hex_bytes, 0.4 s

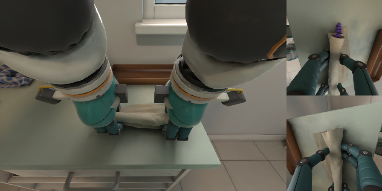R 64 219 161, 1 94 34, -1 34 -94, 23, tips 0 -20 144, 12 20 146, -12 20 146. L -66 214 155, 0 95 31, 1 -31 95, 0, tips 0 11 145, 12 -1 147, -12 -4 147. Base. Head 0 42. Camera 1049, 0 67 74, 100 0 0

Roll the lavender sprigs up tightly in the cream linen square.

80081F8137D2801800D358008008008008008008008008007F87E880581A7FF7FFFFF800800800800800800800800800800800800800800
